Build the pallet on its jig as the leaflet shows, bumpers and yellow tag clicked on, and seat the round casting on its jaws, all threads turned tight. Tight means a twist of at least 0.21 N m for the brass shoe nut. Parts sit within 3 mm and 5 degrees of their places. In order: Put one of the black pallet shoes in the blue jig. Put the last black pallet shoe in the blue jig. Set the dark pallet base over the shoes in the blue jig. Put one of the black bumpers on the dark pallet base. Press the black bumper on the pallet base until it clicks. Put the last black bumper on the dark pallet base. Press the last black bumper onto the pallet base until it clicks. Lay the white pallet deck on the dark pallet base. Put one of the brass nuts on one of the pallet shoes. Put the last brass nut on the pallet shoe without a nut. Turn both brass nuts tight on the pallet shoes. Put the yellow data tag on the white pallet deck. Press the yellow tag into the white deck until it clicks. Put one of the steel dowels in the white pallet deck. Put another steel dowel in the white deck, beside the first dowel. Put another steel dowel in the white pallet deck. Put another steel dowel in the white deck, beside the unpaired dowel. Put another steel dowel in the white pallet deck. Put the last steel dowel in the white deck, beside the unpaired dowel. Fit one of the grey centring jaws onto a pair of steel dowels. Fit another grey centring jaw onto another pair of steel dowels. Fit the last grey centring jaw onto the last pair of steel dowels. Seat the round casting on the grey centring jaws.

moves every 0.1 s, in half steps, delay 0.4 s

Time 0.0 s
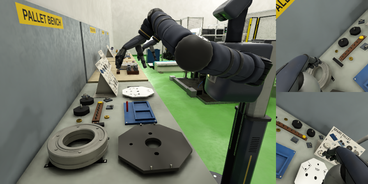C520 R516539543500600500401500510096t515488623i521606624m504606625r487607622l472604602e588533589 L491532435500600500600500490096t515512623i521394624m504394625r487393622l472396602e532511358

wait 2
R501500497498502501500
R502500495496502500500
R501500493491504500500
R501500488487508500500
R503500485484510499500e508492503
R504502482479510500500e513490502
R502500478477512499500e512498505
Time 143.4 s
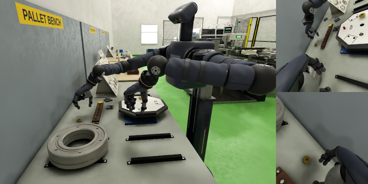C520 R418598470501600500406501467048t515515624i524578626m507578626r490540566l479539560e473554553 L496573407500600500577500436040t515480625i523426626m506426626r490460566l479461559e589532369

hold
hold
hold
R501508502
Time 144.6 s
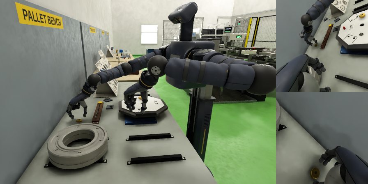C520 R413608460499600500403500474048t515515624i524578626m507578626r490540566l479539560e477556538 L496573407500600500577500436040t515480625i523426626m506426626r490460566l479461559e589532369

hold
hold
Rt500510500i500491500m500491500
Rt500513500i500487500m500487500
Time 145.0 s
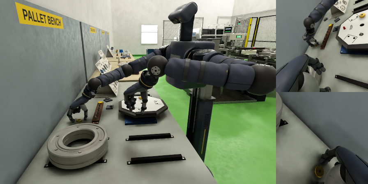C520 R413612460500600500403500474048t515515624i524578626m507578626r490540566l479539560e478558537 L496573407500600500577500436040t515480625i523426626m506426626r490460566l479461559e589532369

Rt500513500i500487500m500487500
Rt500505500i500497500m500498500
Rt500505499i500497499m500498499r500500499l500500499
Rt501511497i499494498m499495498r500500497l500500497
Rt501514496i499491498m499492497
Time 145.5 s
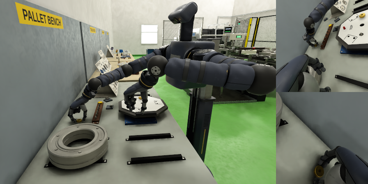C520 R413612460499600500403500474029t515525624i524569626m507569626r490540566l479539560e478558537 L496573407500600500577500436040t515480625i523426626m506426626r490460566l479461559e589532369

Ri499492498r500500497
R500500500t501514496i499490497m500492497r500500497l501501498
Rl501501498
Rt501515496m500493498r500500497l501501498
Ri498491498r500500497l500500498
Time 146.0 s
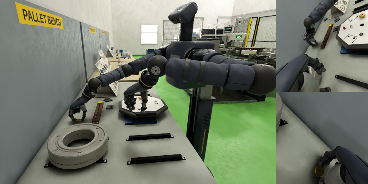C520 R413612460499600500403500474023t515528624i524567626m506566625r490540563l479539557e478558537 L496573407500600500577500436040t515480625i523426626m506426626r490460566l479461559e589532369

hold
R500494500r500501497l500500498
R503486501
R513472502500496500500
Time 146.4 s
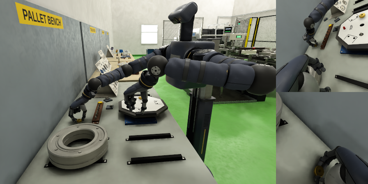C520 R413612460499600500403500474022t515528624i524566625m506565625r490540561l479540555e478558537 L496573407500600500577500436040t515480625i523426626m506426626r490460566l479461559e589532369

R527456504500492500500r500501499l500501499e485484532
R548446504500486500500
R573446507500478500500
R591452509502472499500r499501499l500501499
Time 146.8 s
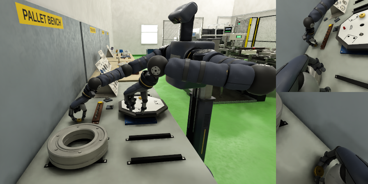C520 R413611460499600500403500474022t515528624i524566626m506565625r490541557l479540552e477558537 L496573407500600500577500436040t515480625i523426626m506426626r490460566l479461559e589532369

R599458511501468497500
R602464510501466497500e495496550
R604468509501464497500e496494545
R605470510501462497500e498494539
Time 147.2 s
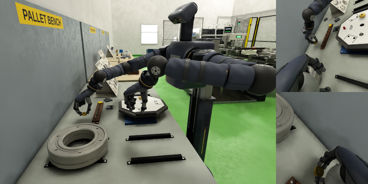C520 R424601461499600500407499464022t515528624i524566626m506565625r490542557l478541552e474556547 L496573407500600500577500436040t515480625i523426626m506426626r490460566l479461559e589532369

R607472510501460497500e500496534
R607474510501460497500e500496525
R607476510501460497500e500496521
R607478510502462499500e499496512
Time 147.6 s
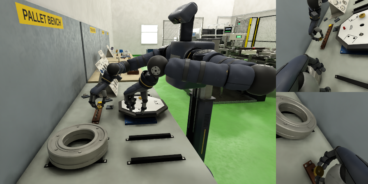C520 R446592464499600500419499442022t515528624i524566626m506565625r490542556l478542551e473555558 L496573407500600500577500436040t515480625i523426626m506426626r490460566l479461559e589532369

R607480510500462500500e500496504
R608484509499464498500e500498500
R608490509501468497500
R599502509502474499500
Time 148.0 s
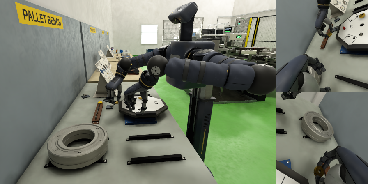C520 R469587466499600500439500420022t515528624i524566626m506565625r490542556l478542551e473555564 L496573407500600500577500436040t515480625i523426626m506426626r490460566l479461559e589532369

R586518509502478499500
R562530506501484497500
R533536503499492498500
R513530502
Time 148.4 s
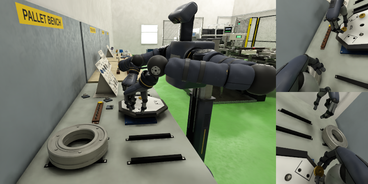C520 R492583468499600500462500407022t515528624i524566626m506565625r490542556l478542551e473554564 L496573407500600500577500436040t515480625i523426626m506426626r490460566l479461559e589532369

R503516501
R500504500
hold
R500500500
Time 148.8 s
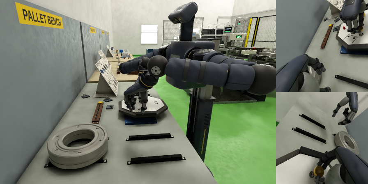C520 R506589470499600500474500404022t515528624i524566626m506565625r490542556l478542551e475559562 L496573407500600500577500436040t515480625i523426626m506426626r490460566l479461559e589532369

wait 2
R498500501501498497500
R498502501502498495500
R496504502502500495500
R496506502501500493500
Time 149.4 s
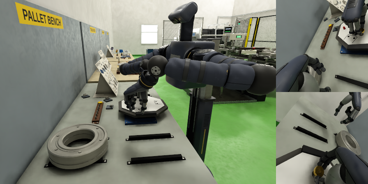C520 R507591470499600500474500404022t515528624i524566626m506565625r490542556l478542551e475561563 L496573407500600500577500436040t515480625i523426626m506426626r490460566l479461559e589532369

R496510502
R498516501501500497500
R500516500
R500514500
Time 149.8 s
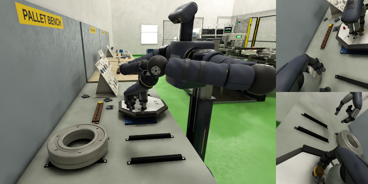C520 R506592470502600501474502403022t515528624i524566626m506565625r490542556l478542551e475561564 L496573407500600500577500436040t515480625i523426626m506426626r490460566l479461559e589532369

hold
R500504500m500496499r500501500
hold
hold
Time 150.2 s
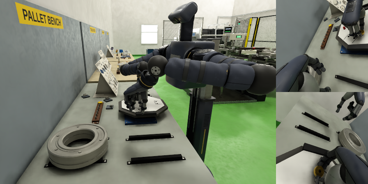C520 R506595470505600502475503403022t515528624i524566626m506565625r490542556l478542551e476562565 L496573407500600500577500436040t515480625i523426626m506426626r490460566l479461559e589532369

R498504501500514500500
R498504501500530500500
R498504501500536500500
R498504501502536499500e503508476
R498504501502536499500
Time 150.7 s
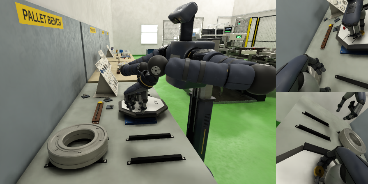C520 R506595470505600501475503403022t515527624i524565626m506564625r490543556l478542551e476563565 L496573407500600500577500436040t515480625i523426626m506426626r490460566l479461559e589532369

R498504501501536502500
R499504503501536502500
R499502503502536499500
R498504501502536499500
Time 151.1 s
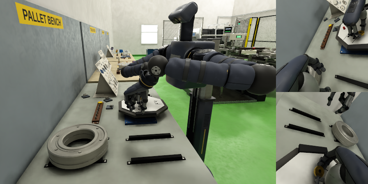C520 R506595470506600500452503412022t514527624i524565626m506565625r490543556l478542551e477565562 L496573407500600500577500436040t515480625i523426626m506426626r490460566l479461559e589532369

R499504503501536502500
R499502503501536502500e500496466
R499504503502532499500t502512497i499493498m500497499e494482467
R499504503502520499500t501504499i500497499m500499499
